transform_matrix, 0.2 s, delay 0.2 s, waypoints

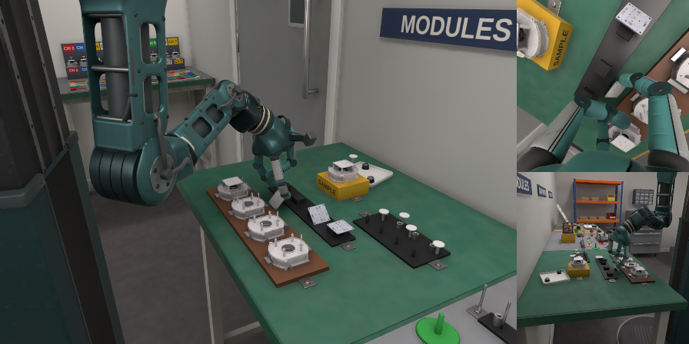R 317 206 52, 28 8 -96, -92 -26 -29, 52, tips 0 30 106, 32 18 153, -32 18 152. Base. Camera 133 -533 429, 15 90 -42, 98 -17 -2
matrix: 0.269 -0.923 0.277 0.317 -0.963 -0.258 0.077 0.206 0.000 -0.287 -0.958 0.052; gripper: 0.052; thumb: 0.000 0.030 0.106; index: 0.032 0.018 0.153; middle: -0.032 0.018 0.152
base: 0.000 0.000 0.000

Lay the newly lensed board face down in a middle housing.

matrix: 0.269 -0.922 0.277 0.317 -0.963 -0.258 0.078 0.206 0.000 -0.288 -0.958 0.040; gripper: 0.051; index: 0.031 0.018 0.153; middle: -0.032 0.019 0.152
